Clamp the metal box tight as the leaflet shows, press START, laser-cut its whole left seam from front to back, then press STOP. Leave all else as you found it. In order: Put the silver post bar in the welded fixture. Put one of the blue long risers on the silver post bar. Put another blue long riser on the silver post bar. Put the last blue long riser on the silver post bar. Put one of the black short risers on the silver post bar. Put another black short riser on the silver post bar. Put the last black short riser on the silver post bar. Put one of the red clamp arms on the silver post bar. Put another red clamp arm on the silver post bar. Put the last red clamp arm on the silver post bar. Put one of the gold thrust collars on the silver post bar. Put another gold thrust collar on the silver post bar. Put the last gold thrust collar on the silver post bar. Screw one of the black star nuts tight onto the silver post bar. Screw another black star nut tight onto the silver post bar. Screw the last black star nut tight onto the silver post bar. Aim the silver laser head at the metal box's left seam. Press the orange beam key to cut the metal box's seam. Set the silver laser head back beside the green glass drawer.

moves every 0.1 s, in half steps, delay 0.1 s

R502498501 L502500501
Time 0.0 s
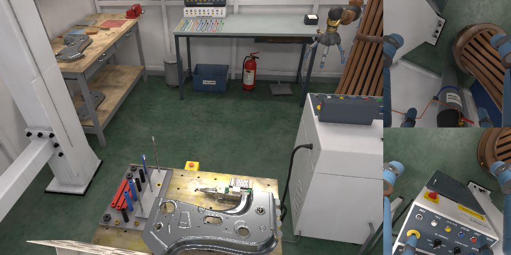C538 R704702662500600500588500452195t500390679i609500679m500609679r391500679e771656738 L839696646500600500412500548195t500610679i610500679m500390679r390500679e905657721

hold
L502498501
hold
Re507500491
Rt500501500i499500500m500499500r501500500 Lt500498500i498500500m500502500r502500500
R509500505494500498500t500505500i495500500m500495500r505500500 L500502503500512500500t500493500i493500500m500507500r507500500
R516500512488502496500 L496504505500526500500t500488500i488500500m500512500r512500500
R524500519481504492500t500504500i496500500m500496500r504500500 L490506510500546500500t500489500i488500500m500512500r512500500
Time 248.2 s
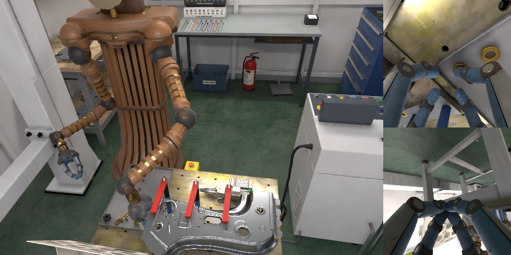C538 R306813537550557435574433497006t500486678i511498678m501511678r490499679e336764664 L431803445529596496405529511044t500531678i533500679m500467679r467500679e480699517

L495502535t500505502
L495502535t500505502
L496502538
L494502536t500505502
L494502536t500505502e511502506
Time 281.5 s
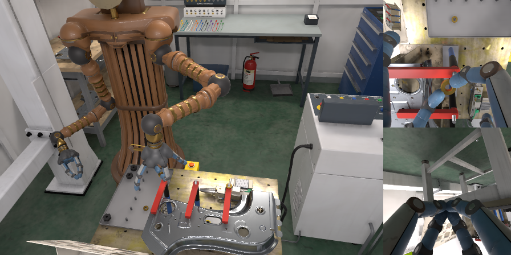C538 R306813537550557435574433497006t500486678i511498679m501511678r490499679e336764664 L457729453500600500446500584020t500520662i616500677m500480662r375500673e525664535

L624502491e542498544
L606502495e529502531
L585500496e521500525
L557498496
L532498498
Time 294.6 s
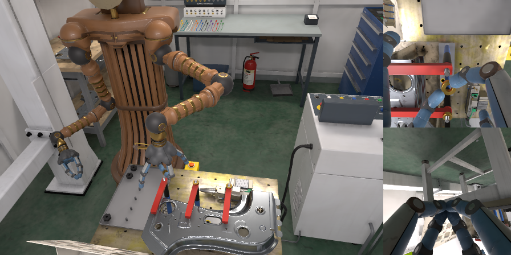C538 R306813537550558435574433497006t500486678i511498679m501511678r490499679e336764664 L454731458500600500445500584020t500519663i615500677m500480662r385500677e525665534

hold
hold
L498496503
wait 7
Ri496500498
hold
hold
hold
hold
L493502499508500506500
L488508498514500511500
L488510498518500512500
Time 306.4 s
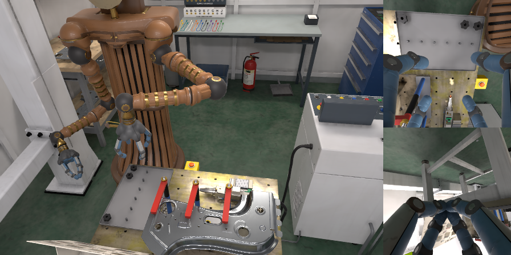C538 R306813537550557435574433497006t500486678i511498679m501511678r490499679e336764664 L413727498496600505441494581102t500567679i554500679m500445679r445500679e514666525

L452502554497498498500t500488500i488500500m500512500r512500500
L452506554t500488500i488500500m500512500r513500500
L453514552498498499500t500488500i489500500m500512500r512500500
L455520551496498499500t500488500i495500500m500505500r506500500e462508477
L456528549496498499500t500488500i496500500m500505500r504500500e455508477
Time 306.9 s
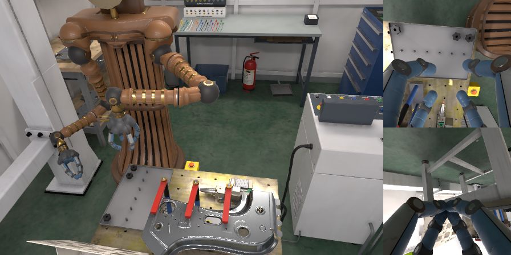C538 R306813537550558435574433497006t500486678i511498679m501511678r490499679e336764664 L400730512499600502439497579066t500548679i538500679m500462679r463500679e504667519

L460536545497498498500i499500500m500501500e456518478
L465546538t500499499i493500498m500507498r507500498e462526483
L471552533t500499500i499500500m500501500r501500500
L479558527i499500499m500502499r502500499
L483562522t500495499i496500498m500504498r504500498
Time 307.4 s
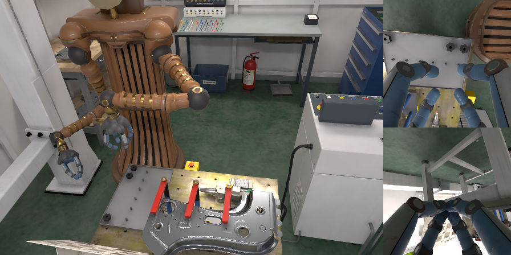C538 R306813537550557435574433497006t500486678i511498679m501511678r490499679e336764664 L391742523500600500438500579053t500539678i533500678m500467678r467500678e493674514

L489564514t500499500i501500500m500499500r498500500
L494566511i501500500m500500501r499500500e495536506
L498568506t500498499i498500499m500503499r503500499e497532508
L498568503t500494498i492500497m500509497r509500497e498536509
L500568503t500493497i490500496m500510495r510500496e500538510
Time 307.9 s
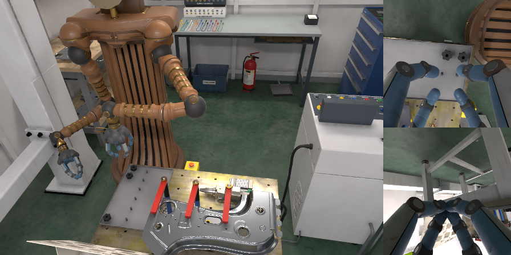C538 R306813537550557435574433497006t500486678i511498679m501511678r490499679e336764664 L388761525500600501438500579048t500536678i532500677m500469678r469500677e491685516

L500568503t500501501i504500502m500495502r495500502e500536510
L502568501t500503502e498536512
L500566503e498534512
L500562503t500501501e498532512
L500556503e497530510
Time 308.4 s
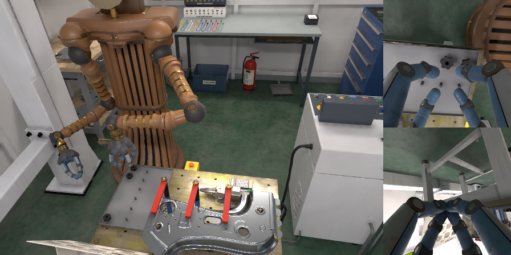C538 R306813537550557435574433497006t500486678i511498679m501511678r490499679e336764664 L388780526500600501438499579049t500535678i534500678m500466679r466500679e490694519

L500548500e498524509
L500540500
L500530500
L500524503
L502516501
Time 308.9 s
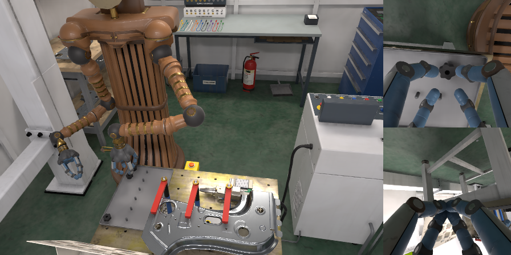C538 R306813537550557435574433497006t500486678i511498679m501511678r490499679e336764664 L388792526500600501438499579050t500535679i534500678m500466679r466500679e489700521

L502508501
L500502503
hold
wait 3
L500500500
L503500500
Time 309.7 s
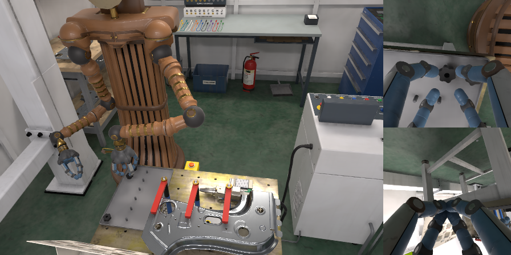C538 R306813537550557435574433497006t500486678i511498679m501511678r490499679e336764664 L388794526500600500438500579050t500535679i534500678m500466679r466500679e490701521

hold
hold
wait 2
L500514503
L502530504
L502532504498500499500e495514503
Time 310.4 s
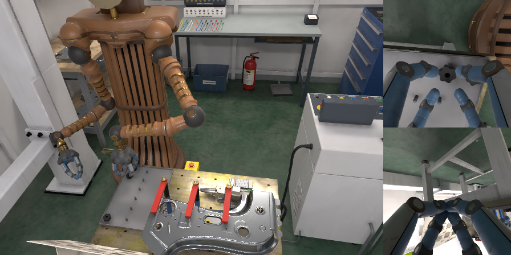C538 R306813537550557435574433497006t500486678i511498679m501511678r490499679e336764664 L389797526500600500438500579050t500535679i534500678m500466679r466500679e490703522

L502528501e494508501
L500524500e496508502
L499520502e498508503
L500510500
L502502501
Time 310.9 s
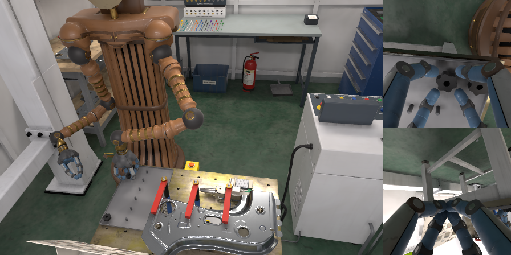C538 R306813537550557435574433497006t500486678i511498679m501511678r490499679e336764664 L389804526501600500438500579050t500535679i534500678m500466679r466500679e488705522

hold
hold
Lt500499500m500501500r501500500
Lt500495500i496500500m500505500r505500500
hold
Lt500496500m500505500r505500500
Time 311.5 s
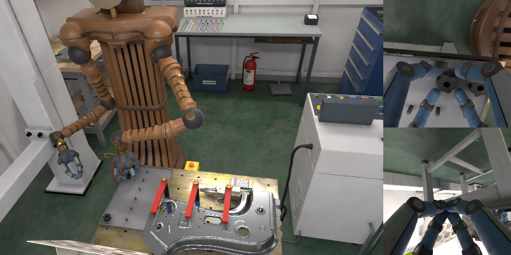C538 R306813537550557435574433497006t500486678i511498679m501511678r490499679e336764664 L389804526500600500438500579043t500531679i532500679m500469679r469500679e488705523

Lt500496500i496500500m500505500r505500500
Lt500496500i496500500m500505500r505500500
Lt500495500i496500500m500501500r501500500
L499500502t500498499i497500499m500505498r504500498
Lt500494496i491500495m500512494r511500494
L500498500t500490494i485500492m500518491r517501491
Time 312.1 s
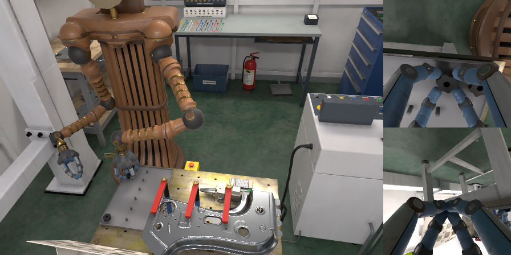C538 R306813537550557435574433497006t500486678i511498679m501511678r490499679e336764664 L389804526500600500438500579037t500528679i529500679m500472679r472500679e488705522

L499482502t500492496i489500494m500514493r513500494
L499462502m499512494
L502436501e510468487
L502414501500502500500e511456483
L500390500i489499495m499513494e508446481
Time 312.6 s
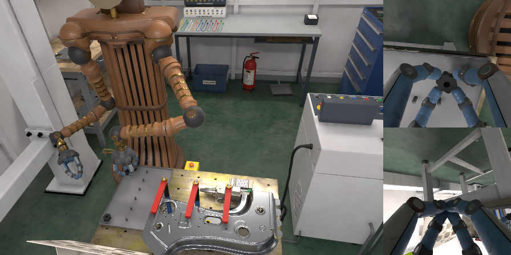C538 R306813537550557435574433497006t500486678i511498679m501511678r490499679e336764664 L389791526500600499439500579035t500528678i528500678m500473678r473500678e490699520

L500374500t500491495i487499494m499515493r514501493e509438479
L502366501t500489495i485499493m499516492r516501492e506434479
L500364503i484499493m499517492r517501492e503432480
L500364503e498430480
L503364500e501426483
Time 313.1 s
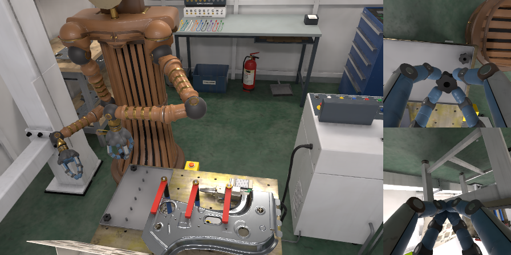C538 R306813537550557435574433497006t500486678i511498679m501511678r490499679e336764664 L389755526500600499439500579035t500527678i528500678m500473678r473500678e492680515

L515368491e512426492
L532374482501496498500e533428503
L560396466501478498500e559440522
L587424449501460498500e585462541
L607456439500452500500e601480560
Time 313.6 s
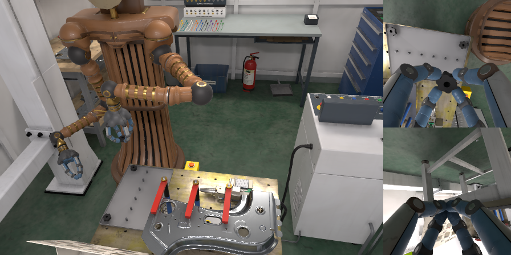C538 R306813537550557435574433497006t500486678i511498679m501511678r490499679e336764664 L401725518500600499428500569035t500528678i528500678m500473678r473500678e505664519

L615482435500450500500e597490567
L617494432501450498500e592502570
L616496431501452498500e581500569
L615500433500454497500t500490495i486499493m498515493r514501493e569498565
L613500434500454497500t500489494i484499492m498517491r516501492e555502559
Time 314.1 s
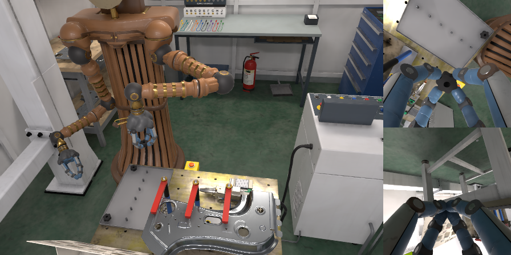C538 R306813537550557435574433497006t500486678i511498679m501511678r490499679e336765664 L433722499499600500404499529035t500528678i528500678m500473678r473500678e529663538

Re500498497 L615498433498452499500e549500557
L616500434498452499500t500489495m499517492e541498551
L616500434498454499500e534498545
L615496433498454499500e525498535
L615498433498454496500e517494524
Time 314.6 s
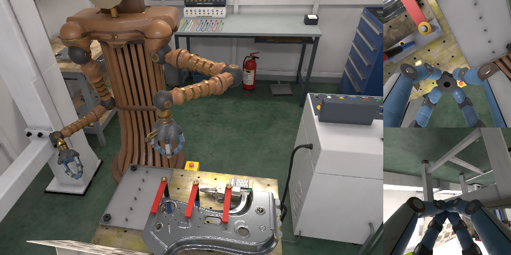C538 R306813537549557435574433497006t500486678i511498679m501511678r490499679e336764663 L465722480499600501401499485035t500528678i528500678m500473678r473500678e540663552

L613500434498454496500e512496517
L612498433498454499500e507498511
L615498433498454499500e503496505
L615498433497454498500e498492496
L612498433498454496500e493490489
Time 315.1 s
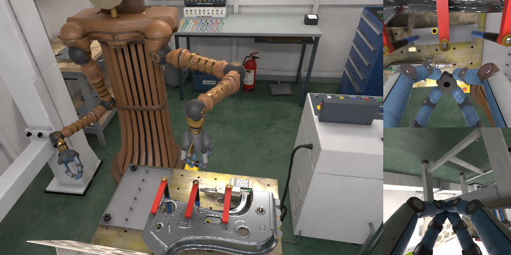C538 R306813537549558435574433497006t500486678i511498679m501511678r490499679e336764663 L498723462499600501417499444035t500528678i528500678m500473678r473500678e542662555

L607498436498456496500e488494483
L596496443497460498500e486494479
L573496456497470498500
L548496469497480498500
L528496481498488496500
